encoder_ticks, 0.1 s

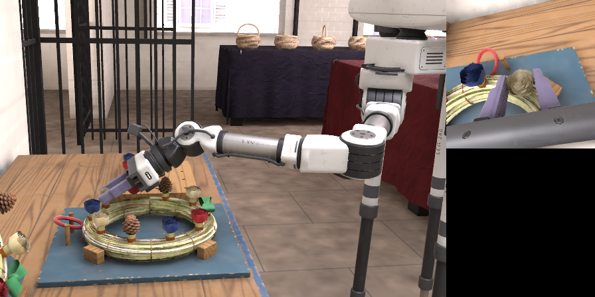R joints -50 83 88 91 134 44 -46, 976 8 82, 83 -16 -54, -18 -98 0, 36. Torso joints 580. Base. Camera 1174 1117 482, -38 -89 -26, -92 39 2
1478,2992,3055,3083,3572,2554,1528,36,580,0,0,2048

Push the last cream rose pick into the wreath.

1480,2991,3057,3080,3568,2554,1530,54,579,0,0,2048
